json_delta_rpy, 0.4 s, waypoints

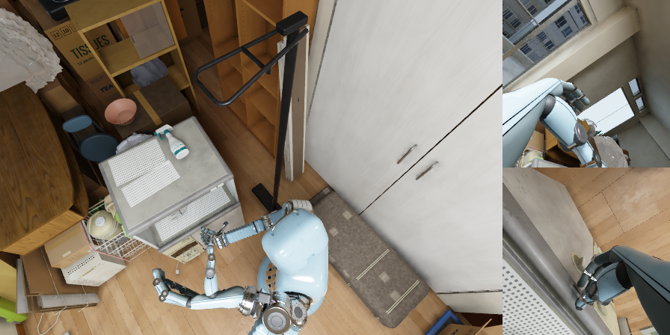R 578 -181 587, 88 -46 -9, -4 12 -99, 22, tips 16 72 128, 25 111 129, 6 109 128, -12 108 123, -27 112 106. L 371 99 1526, 52 -85 9, -86 -52 2, 108, tips 16 -23 126, 25 -155 127, 6 -155 127, -11 -156 122, -28 -156 103. Camera 173 154 2193, 10 -44 -89, -99 -14 -4

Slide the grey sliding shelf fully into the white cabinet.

{"right": {"position": {"x": -36.8, "y": 45.5, "z": 16.2}, "rotation": {"roll": -0.1, "pitch": 0.0, "yaw": 0.1}, "grip": 0.47, "thumb": {"thumb_x": -0.2, "thumb_y": -16.7, "thumb_z": 0.5}, "index": {"index_x": 0.0, "index_y": 11.6, "index_z": -1.6}, "middle": {"middle_x": 0.0, "middle_y": 14.0, "middle_z": -1.0}, "ring": {"ring_x": 0.0, "ring_y": 14.6, "ring_z": -0.6}, "little": {"little_x": -0.7, "little_y": 14.0, "little_z": -0.1}}, "left": {"position": {"x": -0.5, "y": 0.5, "z": 0.1}}}
